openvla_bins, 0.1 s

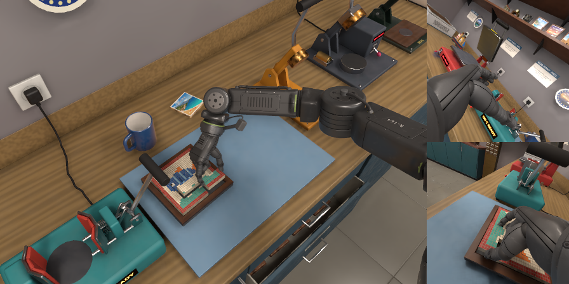R -4 89 914, 27 80 54, -76 52 -40, 35, tips 11 8 105, 13 72 105, 6 38 53, -8 36 47, -15 29 52. L -87 336 422, -26 -74 62, 97 -16 21, 81, tips 13 10 103, 18 -89 104, 3 -89 105, -11 -90 102, -24 -88 86. Base. Camera 1700, -1 -62 -79

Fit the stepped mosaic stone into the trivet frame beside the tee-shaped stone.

128 128 128 129 127 128 62 128 128 128 128 128 128 128 128 128 128 128 128 128 128 128 128 128 128 128 128 128 255 128 128 128 128 128 128 128 128 128 128 128 128 128 128 128 128 128 128
